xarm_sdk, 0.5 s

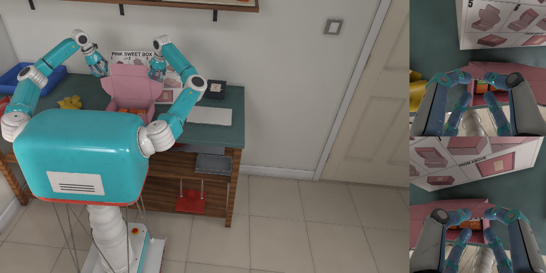R 594 -157 228, 21 25 -95, -77 -56 -32, 30, tips 0 -22 123, 21 0 123, 0 21 123, -22 0 123. L 599 130 231, 20 -26 -94, 73 -60 33, 30, tips 0 21 124, 21 0 123, 0 -22 123, -21 0 123. Base. Camera -800 -475 983, 77 3 -63, 6 -100 3
right.set_servo_cartesian([593.6, -157.4, 227.7, -161.4, 4.1, -52.6])
right.set_gripper_position(201)
right.move_thumb(0.0, -21.8, 123.0)
right.move_index(21.5, 0.0, 123.2)
right.move_middle(0.0, 21.4, 123.4)
right.move_ring(-21.8, 0.0, 123.3)
left.set_servo_cartesian([599.1, 129.6, 231.1, 160.9, 3.9, 48.9])
left.set_gripper_position(199)
left.move_thumb(0.0, 21.4, 123.5)
left.move_index(21.0, 0.0, 122.7)
left.move_middle(0.0, -21.6, 122.8)
left.move_ring(-21.1, 0.0, 122.7)
base.move(0.0, 0.0, 0.0)

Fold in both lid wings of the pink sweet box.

right.set_servo_cartesian([593.0, -159.9, 183.5, -161.3, 4.0, -52.7])
right.set_gripper_position(202)
right.move_thumb(0.0, -22.1, 123.4)
right.move_index(22.1, 0.0, 123.7)
right.move_middle(0.0, 21.4, 123.6)
right.move_ring(-22.1, 0.0, 123.6)
left.set_servo_cartesian([602.3, 130.9, 187.2, 160.9, 3.9, 48.9])
left.set_gripper_position(200)
left.move_index(21.4, 0.0, 122.9)
left.move_middle(0.0, -21.4, 122.9)
left.move_ring(-21.4, 0.0, 122.9)
base.move(-0.2, 0.0, 0.0)
